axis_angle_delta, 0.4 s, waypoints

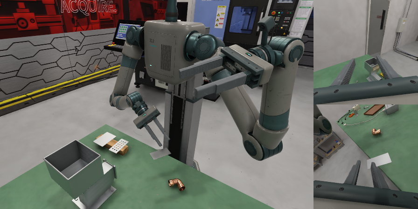R 308 201 39, 5 85 -52, 73 -39 -56, 35. L 467 413 439, 85 -47 -22, -44 -88 19, 72. Camera 810 624 593, -64 -60 -48, -69 72 1

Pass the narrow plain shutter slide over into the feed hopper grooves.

right position: -1.5 -1.0 -0.4; rotation: 0.62 0.62 -0.48 20.4
left position: -0.7 -5.9 -6.0; rotation: -0.46 0.46 -0.76 21.4; gripper: 6.0
